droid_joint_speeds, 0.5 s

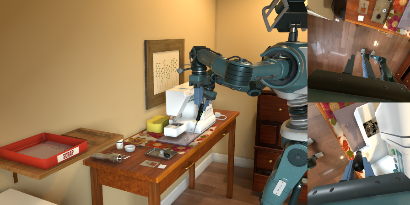R joints 46 26 -48 99 -143 100 148, 520 -145 951, 31 -2 -95, 93 -19 31, 25. L joints 92 77 -80 123 97 -99 46, 358 328 1095, 1 0 -100, 1 -100 0, 24. Torso joints 469. Base. Camera -138 1598 1382, 48 -85 -21, -87 -49 -2

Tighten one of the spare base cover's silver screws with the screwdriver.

[0.10, 0.06, -0.13, 0.02, 0.09, -0.04, -0.49, 1.00, 0.00, 0.00, 0.00, 0.00, 0.00, 0.00, 0.00, 0.77, 0.000, 0.000, 0.000, 0.000]
